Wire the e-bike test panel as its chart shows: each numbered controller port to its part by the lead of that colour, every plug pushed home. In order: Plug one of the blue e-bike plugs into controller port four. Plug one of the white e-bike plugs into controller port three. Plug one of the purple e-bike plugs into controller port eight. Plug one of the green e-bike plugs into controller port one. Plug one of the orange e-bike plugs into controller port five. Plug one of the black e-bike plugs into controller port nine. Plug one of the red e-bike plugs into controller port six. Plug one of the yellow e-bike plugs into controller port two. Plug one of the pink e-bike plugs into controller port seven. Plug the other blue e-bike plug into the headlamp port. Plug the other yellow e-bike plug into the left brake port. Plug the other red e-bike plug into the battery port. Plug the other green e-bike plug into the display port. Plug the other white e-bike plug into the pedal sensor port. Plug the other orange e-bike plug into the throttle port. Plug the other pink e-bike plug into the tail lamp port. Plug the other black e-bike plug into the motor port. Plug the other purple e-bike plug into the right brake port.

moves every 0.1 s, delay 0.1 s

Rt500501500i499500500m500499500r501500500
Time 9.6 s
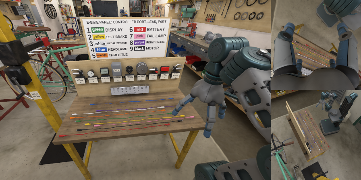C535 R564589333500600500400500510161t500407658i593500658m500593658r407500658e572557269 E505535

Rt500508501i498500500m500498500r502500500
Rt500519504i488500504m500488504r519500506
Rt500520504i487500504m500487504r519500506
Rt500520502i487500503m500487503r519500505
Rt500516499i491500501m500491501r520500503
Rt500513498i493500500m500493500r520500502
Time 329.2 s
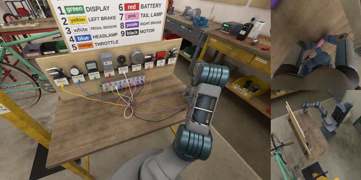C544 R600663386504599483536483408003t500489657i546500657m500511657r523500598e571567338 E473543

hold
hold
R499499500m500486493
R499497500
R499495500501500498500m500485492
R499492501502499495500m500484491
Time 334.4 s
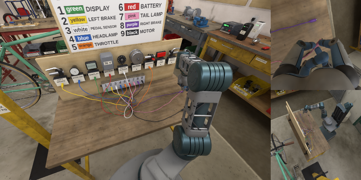C544 R588637397531594515571487431001t500487658i525500659m500507655r523500598e555555321 E473543

R487487512505482499500
R488488511505482500500
R487488512505481500500
R487488512505481500500
R488487512505482500500
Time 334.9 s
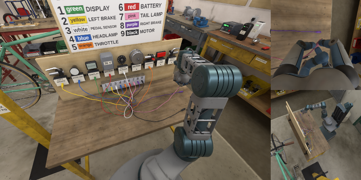C544 R581630404525591533590491457001t500487658i525500659m500507655r523500598e556553314 E473543

R488488512505482501500
R488488513505482502500
R488488512505482502500
R489487512505482502500
R488487513505482502500
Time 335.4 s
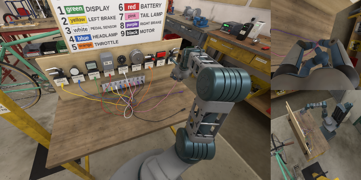C544 R574623411511588547599494488001t500487658i525500659m500507655r523500598e558553310 E473543

R488488513505482503500
R488488513505482503500
R489488514505482503500
R489489516504482504500
R488492518504483504500
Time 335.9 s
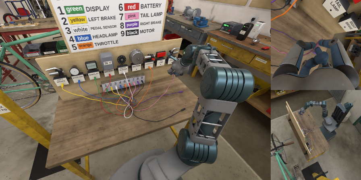C544 R567617418491583554598497520001t500487658i524500659m500507655r523500598e562554312 E473543

R487498524503487503500
R486505529502491502500
R487510530501495501500
R490511527e501512525
R492510523
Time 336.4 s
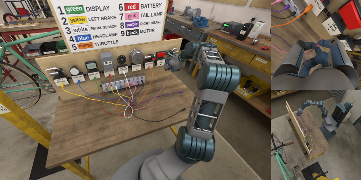C544 R560617431476581554591500540001t500487658i524500659m500507655r523500598e565559326 E473543

R493509519
R495505512
hold
R501499500
hold
